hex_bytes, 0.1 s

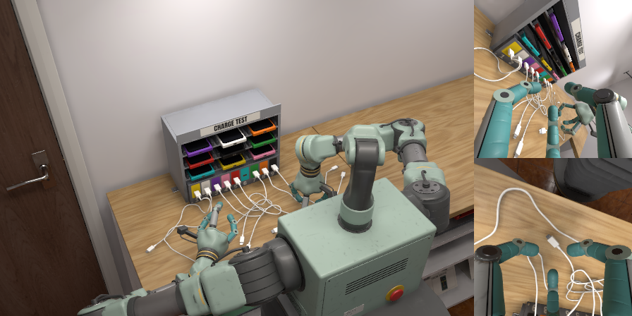R 179 1213 1149, 0 100 0, -97 0 -23, 47, tips 0 -32 133, 27 16 132, -27 15 132. L -87 1116 1037, 18 1 98, 0 -100 1, 44, tips 0 30 147, 26 -15 147, -26 -15 146. Base. Camera 1253, -2 66 75, 100 3 0

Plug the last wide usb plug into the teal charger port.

81384D7B98017FF6ACAA3800800800800800800800800800800800800800800800AFF800800800800800800800800800800800800
